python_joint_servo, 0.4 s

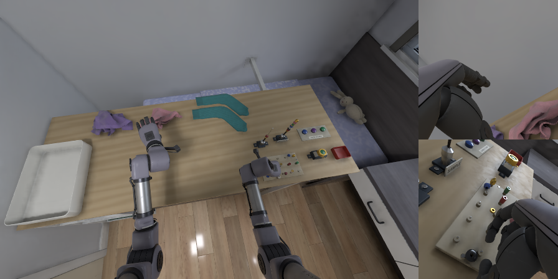R joints -2 -4 87 -37 -80 95, 407 -337 837, 10 8 -99, 4 -100 -8, 13, tips 16 26 108, 23 65 109, 5 44 74, -11 40 65, -27 38 59. L joints 6 -2 104 151 43 -158, 607 209 1017, 52 24 -82, -80 -21 -57, 96, tips 15 12 123, 26 -105 124, 5 -106 125, -16 -106 122, -40 -102 103. Torso joints 581. Base. Camera 221 -8 1673, 43 -5 -90, -12 -99 0
right.servo_j([-0.029, -0.069, 1.513, -0.645, -1.400, 1.653])
right.gripper.move(0.013)
right.move_thumb(0.016, 0.026, 0.108)
right.move_index(0.023, 0.065, 0.109)
right.move_middle(0.005, 0.044, 0.074)
right.move_ring(-0.011, 0.040, 0.065)
right.move_little(-0.027, 0.038, 0.059)
left.servo_j([0.109, -0.043, 1.823, 2.627, 0.754, -2.764])
left.gripper.move(0.096)
left.move_thumb(0.015, 0.012, 0.123)
left.move_index(0.026, -0.105, 0.124)
left.move_middle(0.005, -0.106, 0.125)
left.move_ring(-0.016, -0.106, 0.122)
left.move_little(-0.040, -0.102, 0.103)
torso.move(0.581)
base.move(0.000, 0.000, 0.000)

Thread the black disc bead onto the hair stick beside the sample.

right.servo_j([0.001, -0.069, 1.432, -0.652, -1.361, 1.686])
right.gripper.move(0.016)
right.move_thumb(0.016, 0.024, 0.108)
right.move_index(0.023, 0.067, 0.110)
right.move_ring(-0.011, 0.041, 0.066)
right.move_little(-0.027, 0.038, 0.060)
